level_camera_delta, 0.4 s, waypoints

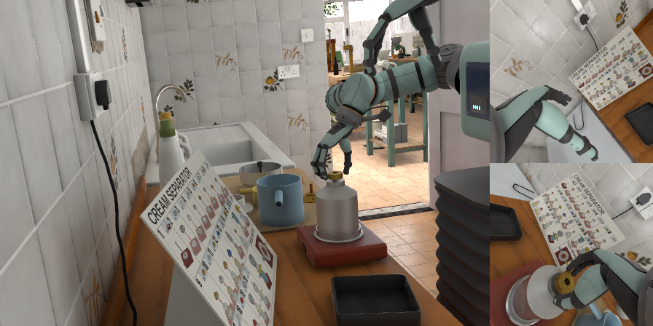R 176 308 1103, 0 100 0, -93 0 -36, 45, tips 13 9 104, 20 66 105, 5 67 105. L 220 52 715, 0 100 0, 99 0 12, 81, tips 13 10 103, 18 -89 104, 3 -90 105. Base. Camera 502, -2 23 97, 100 10 0

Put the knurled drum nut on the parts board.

R499499500500558501487t500507500i500494500m500492500 L500500500
